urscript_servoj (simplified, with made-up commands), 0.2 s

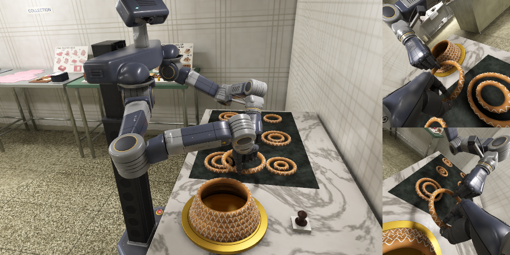R joints 69 79 -83 87 113 -82 -68, 447 -275 102, 1 1 -100, 11 99 1, 2, tips 15 35 124, 16 59 126, 7 45 66, -10 42 58, -22 40 53. L joints -1 66 -56 70 76 -80 -37, 464 -131 101, -1 0 -100, 10 100 0, 1, tips 15 -34 124, 16 -58 126, 6 -44 66, -10 -42 58, -21 -41 53. Torso joints 572. Base. Camera 460 -1017 617, -21 88 -43, 98 21 -5
right: servoj([1.2112, 1.3755, -1.4432, 1.5219, 1.9684, -1.4226, -1.1876])
right: rq_move(251)
right: set_thumb([0.015, 0.035, 0.124])
right: set_index([0.016, 0.059, 0.126])
right: set_middle([0.007, 0.045, 0.066])
right: set_ring([-0.010, 0.042, 0.058])
right: set_little([-0.022, 0.040, 0.053])
left: servoj([-0.0107, 1.1444, -0.9848, 1.2245, 1.3298, -1.3954, -0.6424])
left: rq_move(251)
left: set_thumb([0.015, -0.034, 0.124])
left: set_index([0.016, -0.058, 0.126])
left: set_middle([0.006, -0.044, 0.066])
left: set_ring([-0.010, -0.042, 0.058])
left: set_little([-0.021, -0.041, 0.053])
set_torso([0.572])
set_base([0.000, 0.000, 0.0000])

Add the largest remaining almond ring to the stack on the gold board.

right: servoj([1.2839, 1.4148, -1.3967, 1.4766, 2.0136, -1.5293, -1.2500])
right: rq_move(255)
right: set_thumb([0.014, 0.041, 0.122])
right: set_index([0.017, 0.050, 0.124])
right: set_little([-0.021, 0.041, 0.053])
left: servoj([-0.1335, 1.2200, -0.9746, 1.1555, 1.3271, -1.3800, -0.5787])
left: rq_move(255)
left: set_thumb([0.016, -0.040, 0.123])
left: set_index([0.017, -0.050, 0.123])
set_torso([0.574])
